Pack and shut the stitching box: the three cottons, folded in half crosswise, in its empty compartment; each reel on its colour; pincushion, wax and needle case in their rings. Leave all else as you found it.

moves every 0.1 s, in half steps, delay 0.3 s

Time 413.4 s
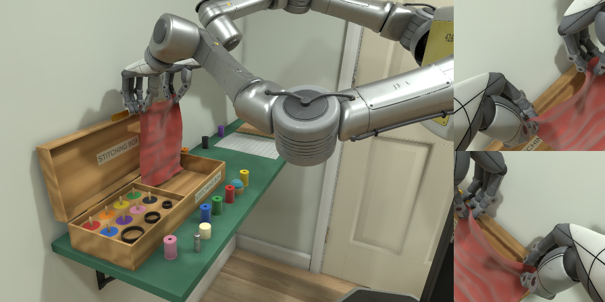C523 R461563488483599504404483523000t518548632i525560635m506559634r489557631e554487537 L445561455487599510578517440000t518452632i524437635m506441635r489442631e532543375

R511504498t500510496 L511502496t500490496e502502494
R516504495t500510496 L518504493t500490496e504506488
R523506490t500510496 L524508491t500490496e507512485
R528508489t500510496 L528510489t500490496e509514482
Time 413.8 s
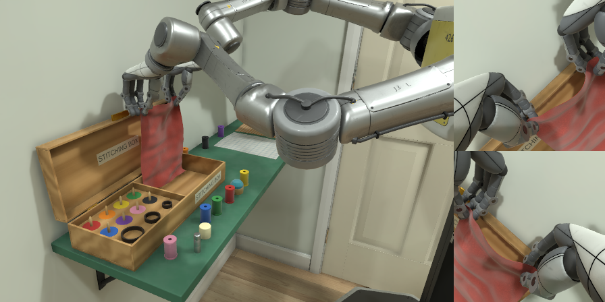C523 R461565488483599504404483522000t518548632i525560635m506559634r489557631e554488537 L446562454486599510579517440000t518452632i524437635m506441635r489442631e532544374

R530512487t500510496 L530512487t500490496
R531516486t500510496 L531516486t500490496
R534518485t500510496 L531518486t500490496
R533516487t500510496 L531516486t500490496
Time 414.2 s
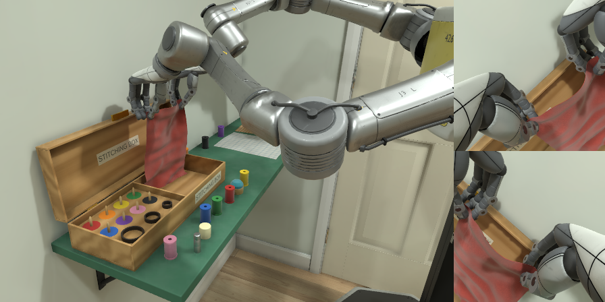C523 R466567485483598504404483523000t518548632i525560635m506559634r489557631e554487538 L451565452486599510579517440000t518452632i524437635m506441635r489442631e534547369

R533516487t500510496 L531516489t500490496
R530518487t500510496 L531518489t500490496
R528520489t500510496 L528520489t500490496
R528522489500500497500t500510496 L527522488500500497500t500490496
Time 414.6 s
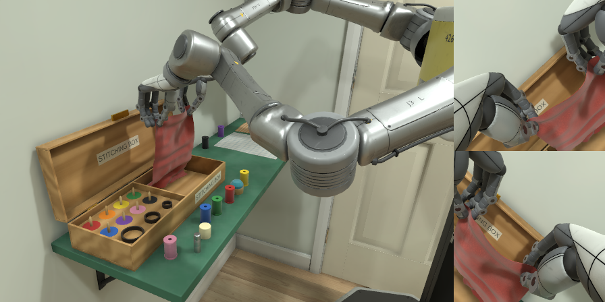C523 R473571482483598504404482523000t518548632i525560635m506559634r489557631e554487537 L457569449486599510579517441000t518452632i524437635m506441635r489442631e537552364

R528524489t500510496 L527522488t500490496
R527524488500500497500t500510496 L527522491497500498500t500490496
R527522488500500497500t500510496e494508488 L527522491t500490496
R527522491500500497500t500510496 L527522491t500490496
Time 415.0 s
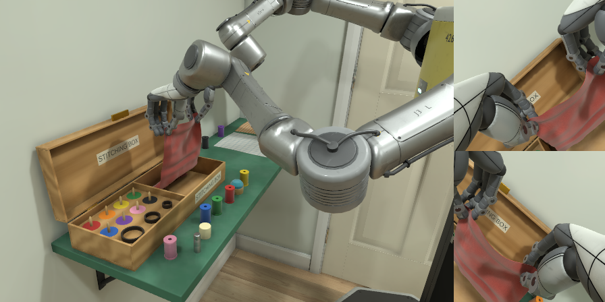C523 R478576480484599503404484523000t518548632i525560635m506559634r489557631e554488537 L463574446487599510579516441000t518452632i524437635m506441635r489442631e540556360

R526522489500500497500t500510496 L528522489500500497500t500490496
R526522489500500497500t500510496 L526524489498500496500t500490496
R526524489498500496500t500510496 L524524491498500496500t500490496
R526526489499500494500t500510496 L524526491498500496500t500490496
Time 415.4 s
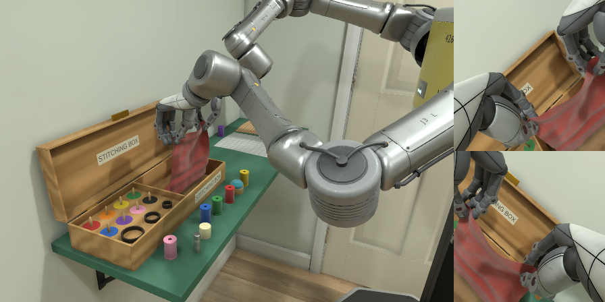C523 R483581477486599503404486523000t518548632i525560635m506559634r489557631e553490535 L468579444488599509579515440000t518452632i524437635m506441635r489442631e544560356

R524526491t500510496 L524524491497500498500t500490496
R524526491500500497500t500510496 L524524491497500498500t500490496
R524524491498500496500t500510496 L524524491496500495500t500490496
R524524491499500494500t500510496 L524524491496500495500t500490496
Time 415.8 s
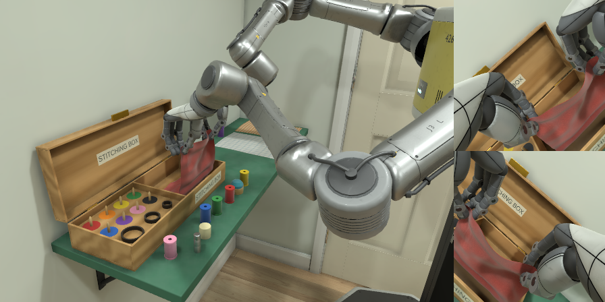C523 R488587475489599503403489523000t518548632i525560635m506559634r489557631e552492534 L473585442490599507579512440000t518452632i524437635m506441635r489442631e547563353

R523526493499500494500t500510496 L524526491496500495500t500490496
R514522495498500493500t500510496 L512522497496500495500t500490496
R499516502498500493500t500510496 L498516503496500495500t500490496
R487508507t500510496 L488508509495502496500t500490496
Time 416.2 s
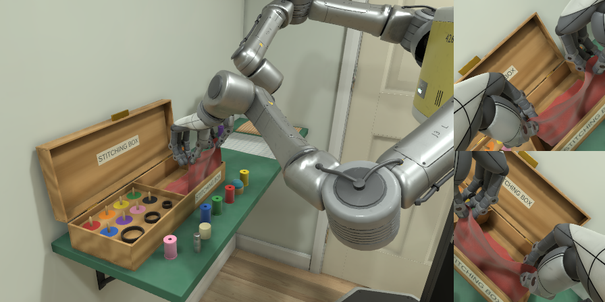C523 R493593473492600502403492523000t518548632i525560635m506559634r489557631e551496533 L478590439494600505580508440000t518452632i524437635m506441635r489442631e549565351

R483504512500500497500t500510496 L484504511497502498500t500490496
R486500512t500510496 L484498511498500499500t500490496
R492500507t500510496 L490498507t500490496
R498498503t500510496 Lt500490496
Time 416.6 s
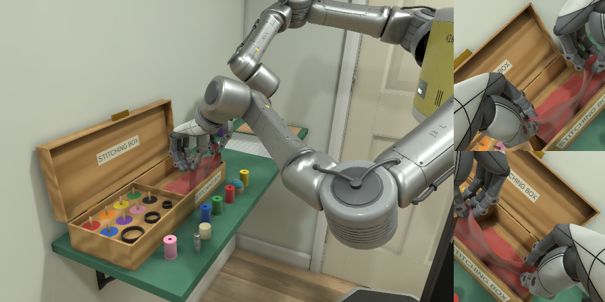C523 R491595473496600501403496523000t518548632i525560635m506559634r489557631e550498533 L476593440497600502579504439000t518452632i524437635m506441635r489442631e548564354

Rt500510496 Lt500490496
R502498501t500510496 Lt500490496
Rt500510496 L502498501t500490496
Rt500510496 Lt500490496
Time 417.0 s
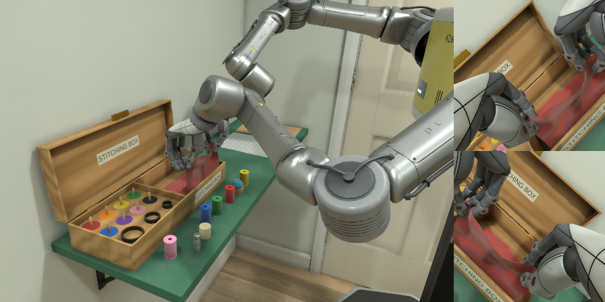C523 R490595474496600501403496523000t518548632i525560635m506559634r489557631e550498533 L474593441497600502580503440000t518452632i524437635m506441635r489442631e547564355

Rt500510496 Lt500490496
Rt500510496 Lt500490496
Rt500510496 Lt500490496
Rt500510496 Lt500490496
Rt500510496 Lt500490496
Rt500510496 Lt500490496
Rt500510496 Lt500490496
Rt500510496 Lt500490496
Rt500510496 Lt500490496
Rt500510496 Lt500490496
Rt500510496 Lt500490496
Rt500510496 Lt500490496
Rt500510496 Lt500490496
R502498501t500510496 L502498501t500490496
R499502502t500510496 L498502503t500490496
R495506504t500510496 L494504505t500490496
R491510508t500510496 L488508509t500490496
R487512510499500502500t500510496 L486514512502500501500t500490496
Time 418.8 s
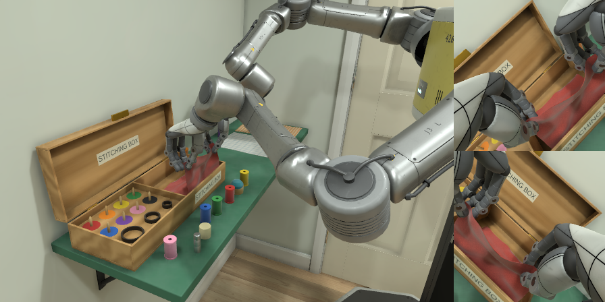C523 R489596474496600501403496523000t518548632i525560635m506559634r489557631e550499533 L474593441497600502580503440000t518452632i524437635m506441635r489443631e546564356

R484514511t500510496 L483516512t500490496
R482516511500500503500t500510496 L480518513t500490496
R482518511t500510496 L479518511500500503500t500490496
R482518511500500503500t500510496 L480520513t500490496
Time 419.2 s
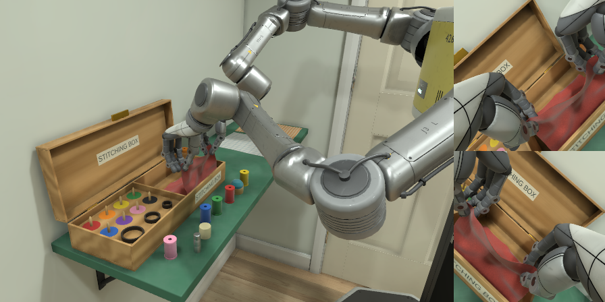C523 R487598476496600501403496523000t518548632i525560635m506559634r489557631e550501533 L471596443497600503580504440000t518452632i524437635m506441635r489443631e546565359

R484520511t500510496 L480520513502500504500t500490496
R484522511500500503500t500510496 L483522512t500490496
R486522509t500510496 L484524511t500490496
R486520509499500504500t500510496 L483524509502500504500t500490496
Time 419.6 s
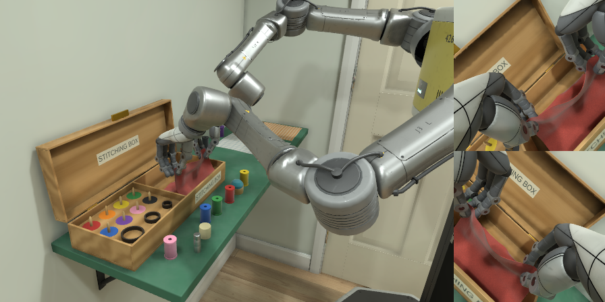C523 R482602478495600501403495523000t518548632i525560635m506559634r489557631e549505533 L466601446496600503579505439000t518452632i524437635m506441635r489443631e545566363

R487520510t500510496 L483524509t500490496
R486522512502500504500t500510496 L484524511t500490496
R486522509502500504500t500510496 L484524511502500504500t500490496
R486522509t500510496 L484526511t500490496
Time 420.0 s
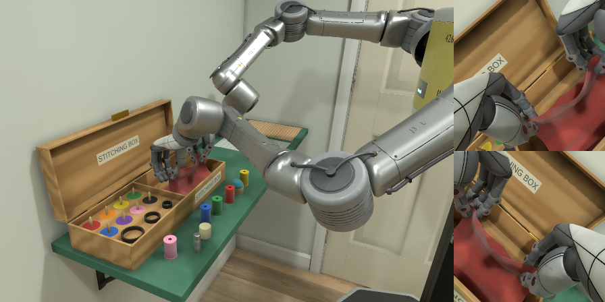C523 R478608480493600501403493523000t518548632i525560635m506559634r489557631e549509532 L462606448494600504579507439000t518452632i524437635m506441635r489442631e545568367

R486522509499500504500t500510496 L486526509502498504500t500490496
R488522509501500506500t500510496 L487522507504498505500t500490496
R490518507501500506500t500510496 L492522507t500490496
R494514505t500510496 L494516505t500490496
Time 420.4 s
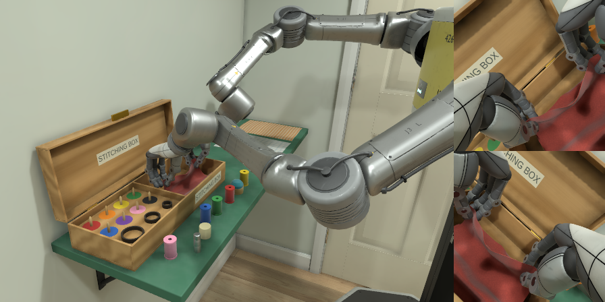C523 R475613482491600502403491523000t518548632i525560635m506559634r489557631e549514531 L457612450493600505579509440000t518452632i524437635m506441635r489442631e545569371

R495508504500500503500t500510496 L495510504500500503500t500490496
R498504503t500510496 L498506503t500490496
Rt500510496 L500502503502500501500t500490496
Rt500510496 Lt500490496
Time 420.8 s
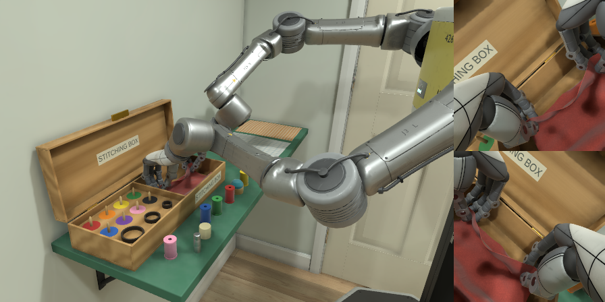C523 R472617483489599502403489523000t518548632i525560635m506559634r489557631e548517530 L455617451491599507579511440000t518452632i524437635m506441635r489442631e545571374

Rt500510496 Lt500490496
Rt500510496 Lt500490496
Rt500509496 Lt500490496
Rt500504499i499495499m500499500r500501500 L504498498t500496498i500506498m500502499r500499500
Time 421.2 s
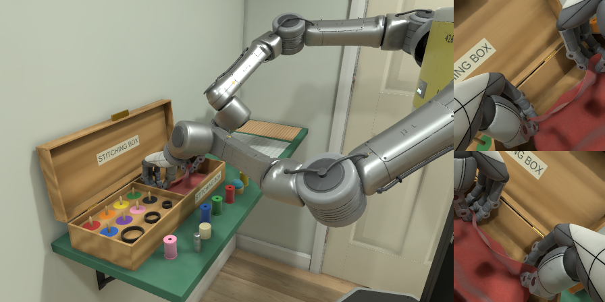C523 R472617484488599503403488523000t518548632i525560635m506559634r489557631e548517530 L454617452490599507579512440000t518452632i524437635m506441635r489442631e545571374

Rt499495501i500501500m500503501r500505500 Lt499506501i500502500m501498500r500495500
Rt498490502i500503501m500504501r500507500 Lt498510502i501500500m501496500r500494500
R503500500t498490502i500504501m501504501 L504498501t498510502i500498501m500496501
hold
Ri500502500m500502500r500502500 Lt499504500i500497500m500497500r500497500
Rt500498500i500502500m500503500r500503500
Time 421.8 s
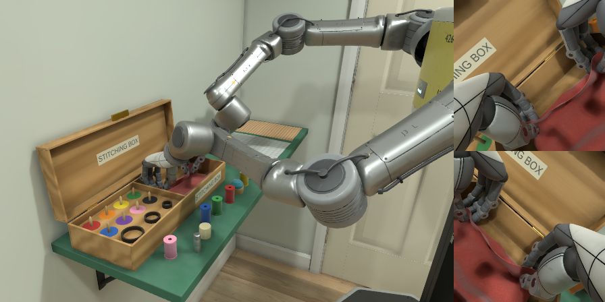C523 R472617484488599503403488523005t517541634i525562635m506562635r489562631e548517530 L455617451490599507579512440005t517459634i525438635m507438635r489437631e546571374

L504498501m500498500
Rm500501500
Rt500498500i500502500m500501500r500501500 Lt500503500i500497500m500497500r500497500
Rt500497500i500503500m500502500r500502500 L503498500
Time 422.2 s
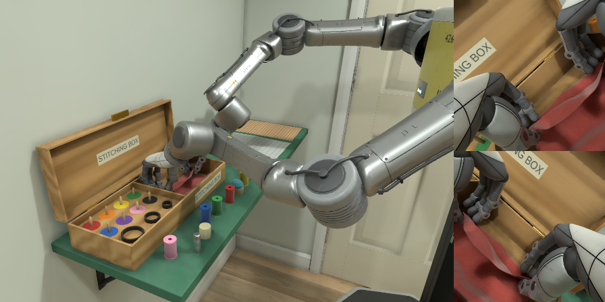C523 R472618483488599503403488523013t516536634i525565636m507566635r489566631e548518530 L455618451490599507579512440013t516464634i525435635m506434635r489434631e546571374

Rr500502500
hold
R502496501 L503496500
R502492501 L503492500
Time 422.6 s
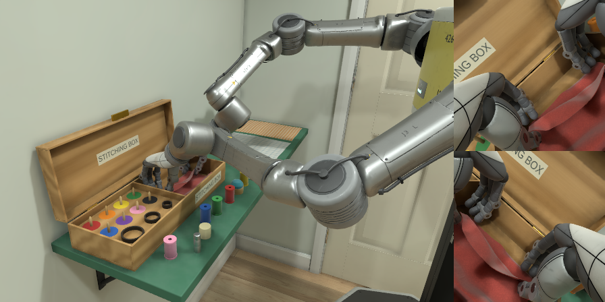C523 R472618483488599503403488523019t516533634i525568636m507568635r489568631e548518530 L455618451490599507579512440019t516467634i525432635m506431635r489431631e546571373

R499486502500500503500 L502486501500500503500
R498480503502500504500 L500478503502500504500
R496474505501500506500 L500472500502500504500
R499468504501500506500 L503466500503500502500
R502466501 L506464499503500502500e493486490
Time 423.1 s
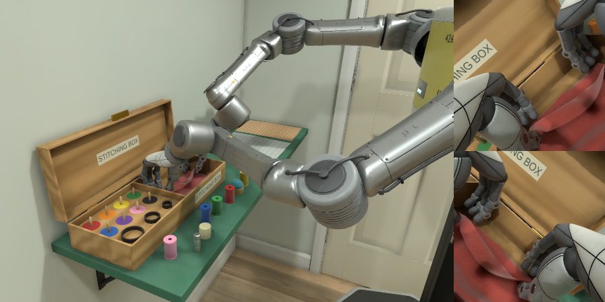C523 R471616484487599503404487523019t516533634i525568636m507568635r489569631e548516530 L455616452489599508579513440019t516467634i525431635m506431635r489431631e546571373

R507464498502500501500 L507464498
R510462497 L510464497500500503500
R512466497500500503500 L512466497
R515468497 L516468495
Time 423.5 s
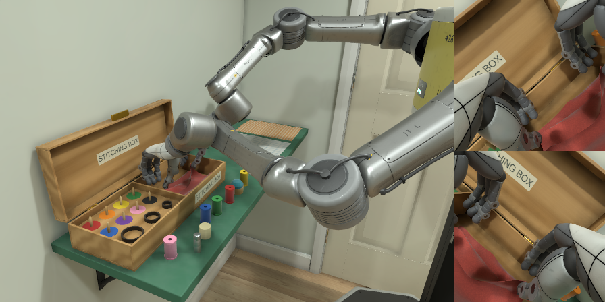C523 R470610484484599503404484523019t516533634i525568636m507568635r489569631e549511531 L455609451487599510579516441019t516467634i525431635m506431635r489431631e545569370

R521472496 L522470494
R526474495 L526474495
R529474492 L528476493
R527476491 L526478492
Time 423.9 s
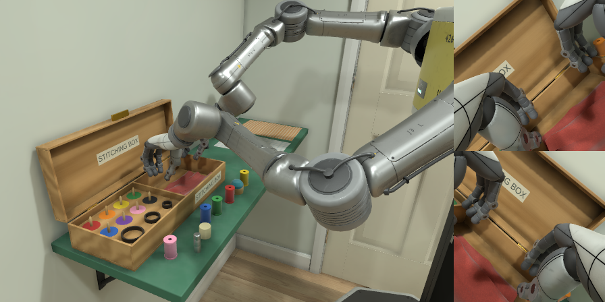C523 R473603483482598504404482522019t516533634i525568636m507568635r489569631e550506533 L458602451486599510579517441019t516467634i525431635m506431635r489431631e545568366

R525482494 L523480493
R519484495 L519484495
R514488498 L514488498
R508492499 L510492500
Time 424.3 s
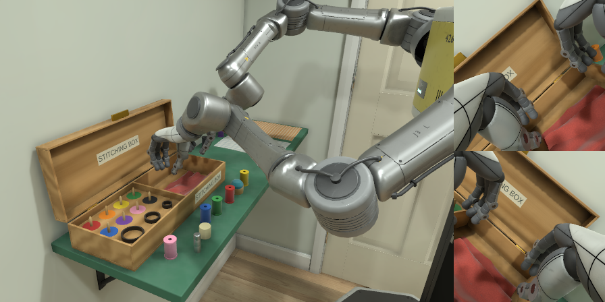C523 R478598482482598504404482522019t516533634i525568636m507568635r489569631e550502535 L463598449486599510579517441019t516467634i525431635m506431635r489431631e547568362

R506496499
hold
hold
L502504501502502501500
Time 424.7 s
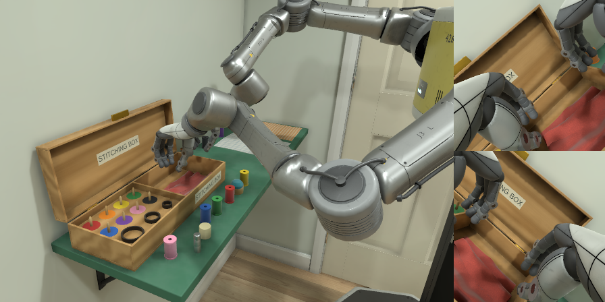C523 R480596481483598504404482523019t516533634i525568636m507568635r489569631e551500535 L465596448486599510579517441019t516467634i525431635m506431635r489431631e547568361

L499510502t500498500i500501500r500501500
L498518503503500502500t501492498i499504499m500502499
L495526504t500498500i500502500m500502500r500502500
L493534502502500504500t500498500i500501500m500501500
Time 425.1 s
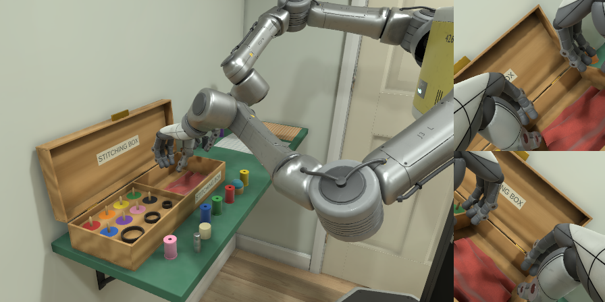C523 R480596481483598504404482522019t516533634i525568636m507568635r489569631e551500535 L465597448486598510578518440019t516467634i525432635m506431635r489431631e547569361

L493536502502500507500t499504502i500499501
L495538504504500505500t499502500i500499500r500501500
L494538505504500505500t500496499i500503499m500501500
L495538504504500505500t500499500i500502500m500500501
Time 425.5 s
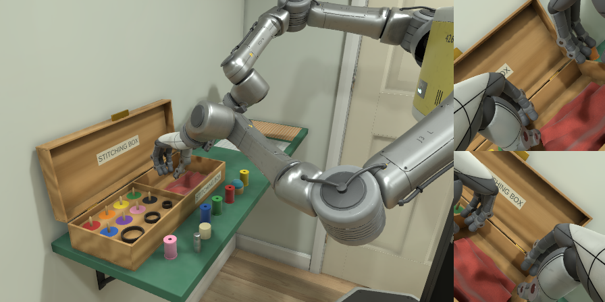C523 R480596481483598504404482522019t516533634i525568636m507568635r489569631e551500535 L463604449483598512578521441014t516464634i525434635m506433635r489433631e550573363

L496538502i500499500m500499500
L500534503502500504500t500494498i500503499m500502499
L502526501t500501500i500500501m500502500
L503518500t500498499i500501500m500501500
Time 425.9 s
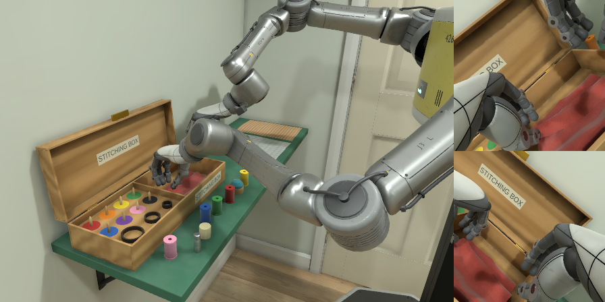C523 R480596481483598504404482522019t516533634i525568636m507568635r489569631e551500535 L461613450481597515577524441014t516464634i525435635m506433635r489434631e552577365

L501512498t500493499i499503499m500501500
L502504501t500502501i500499500
Lm500500501
hold
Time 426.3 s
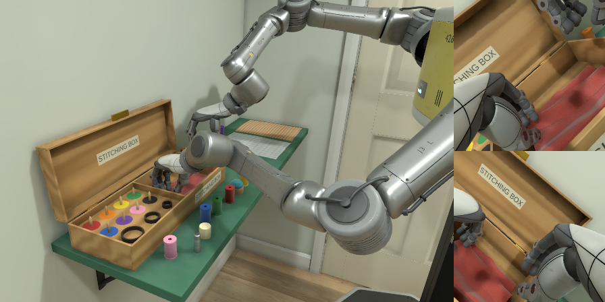C523 R480596481483598504404482522019t516533634i525568636m507568635r489569631e551500535 L461618450480597515577525441007t517459633i524437635m506435635r489434631e554579366

hold
L500500500505498506500
L499502502507500510500
L499502502507500508500
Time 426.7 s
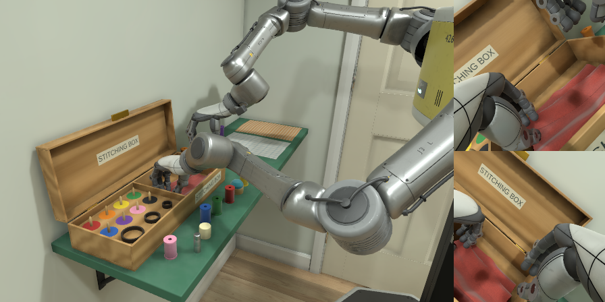C523 R480596481483598504404482522019t516533634i525568636m507568635r489569631e551500535 L461618450480597515577525441013t516463634i525435635m506434636r489434631e554579366

L496498502505500506500
L496498502504500505500
L496494502504500505500
L498492503504500505500
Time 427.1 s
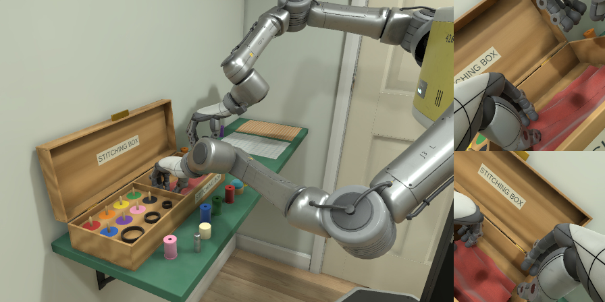C523 R480596481483598504404482522019t516533634i525568636m507568635r489569631e551500535 L460618450474595520575533443013t516464634i525435635m506434636r489434631e557582366

L498490503504500505500
L499490502504500505500
L499490502504500505500
L500492503504500505500
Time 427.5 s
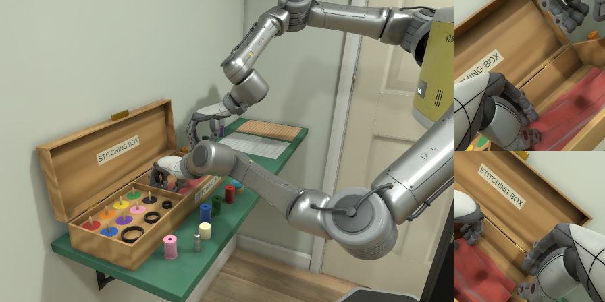C523 R480596481483598504404482522019t516533634i525568636m507568635r489569631e551500535 L458617451471593522574537444013t516464634i525435635m506434636r489434631e557583367

L498492503504500505500
L498492503504500505500
L498492503504500505500
hold
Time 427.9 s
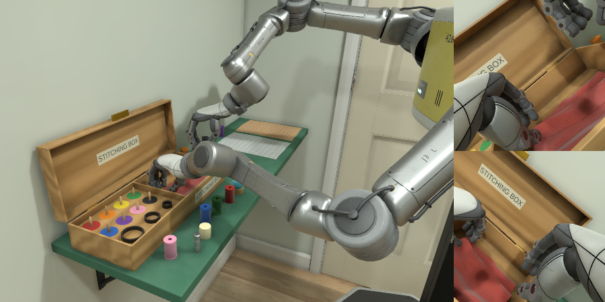C523 R480596481483598504404482522019t516533634i525568636m507568635r489569631e551500535 L457615451467591524573541445013t516464634i525435635m506434636r489434631e558584367

L500496500502500501500
L501498498
hold
hold
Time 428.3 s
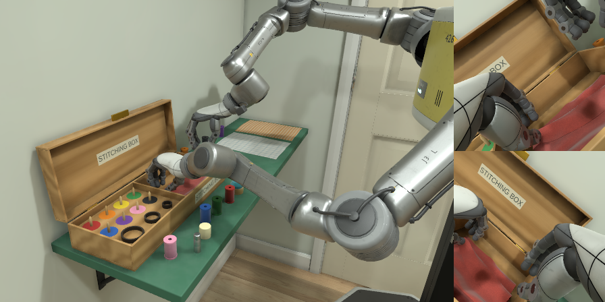C523 R480596481483598504404482522019t516533634i525568636m507568635r489569631e551500535 L457615452465590526572543445013t516464634i525435635m506434636r489434631e559585368

hold
L504498501500498500500t500502500i500499500m500499499r500499500
L503496500498498499500
L502496501497496498500t499503500i500497500m500497500r500497500
L502494501496494495500
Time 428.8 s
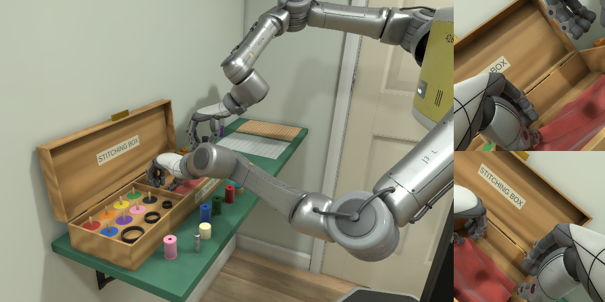C523 R480596481483598504404482522019t516533634i525568636m507568635r489569631e551500535 L457615452465590526572543446013t516464634i525434635m506434635r489434631e559585368

L503494500494492491500t500503500i500497500m500497500r500497500
L502492497493492490500t499504500i500496500m500496500r500496500
L502492497493492490500t500503500i500497500m500497500r500498500
L502494497492492491500t499505500i500495500m500495500r500495500
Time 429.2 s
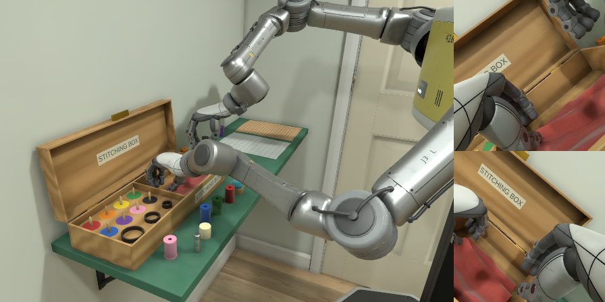C523 R480596481483598504404482522019t516533634i525568636m507568635r489569631e551500535 L457614451468592522576539448020t516467634i525431635m506431635r489431631e558585369

L503498500493494492500t500502500i500498500m500498500r500498500
L503504500496496495500t499503500i500497500m500497500r500496500
L501508498498498496500r500498500
L501510498498500496500r500499500e490490503
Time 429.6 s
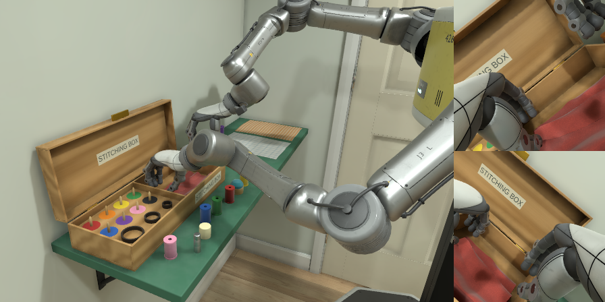C523 R480596481483598504404482522019t516533634i525568636m507568635r489569631e551500535 L457614450474595516581531450030t515472634i525426635m506426635r489426631e556583371

L503508500498500496500t500502500i500499500m500499500r500499500
L501508498497500498500t500501500
L502506501497500498500
L502504501
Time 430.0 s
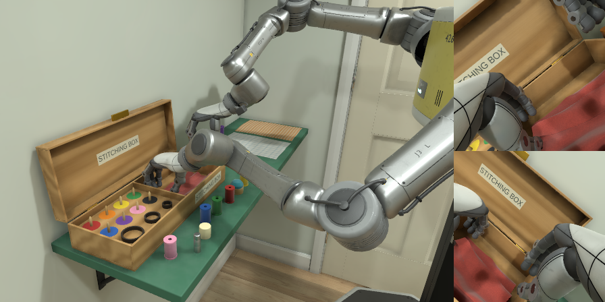C523 R480596481483598504404482522019t516533634i525568636m507568635r489569631e551500535 L457616450477596514582528451033t514474634i525424635m506424635r489424631e555582371

hold
hold
hold
L500498500t500498500r500503500
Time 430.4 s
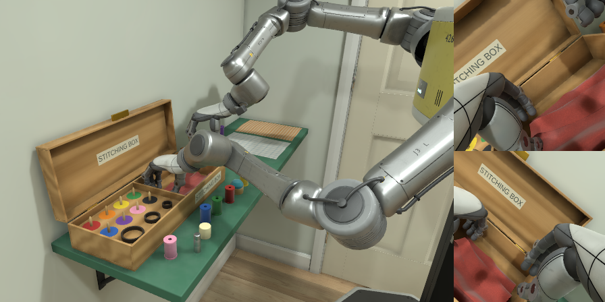C523 R480596481483598504404482522019t516533634i525568636m507568635r489569631e551500535 L457618450478597513583526450034t514475634i525424635m507424635r489423631e555582371

L499498502i500502500m500502500r500502500
L499498502t500497500i500501500m500501500r500504500
L499500502502500501500t501492498i500504499m500502499r500505500
L497500500t500498500i500502500m500502500r500502500
L497498500t500499500i500501500m500501500r500502500
L497498500t500495499i500503500m500502500r500502500
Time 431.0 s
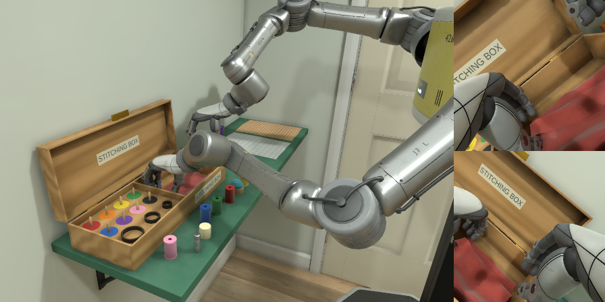C523 R480596481483598504404482522019t516533634i525568636m507568635r489569631e551500535 L456618450478597513583526450030t515472634i525425635m506425635r489427631e554582372

L499498502t500499500i500502500m500502500
L499498502500500503500t500499500i500504500m500504500
L499498502i500501500m500500501r500502500
Lt500493498i500503499m500501499r500503500
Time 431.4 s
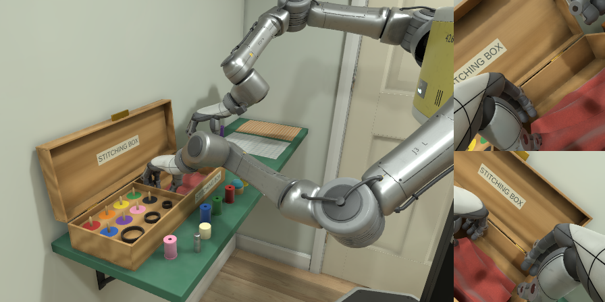C523 R480596481483598504404482522019t516533634i525568636m507568635r489569631e551500535 L455618450477596514583527450022t516467633i525429635m506428635r489430631e554581372

Lt500500501i500501500m500502500r499500500
Lt500498500i500502500r500502500
Lt500493498i499505499m500503499r500503500
Lt500501500i500499500m500499500r500499500
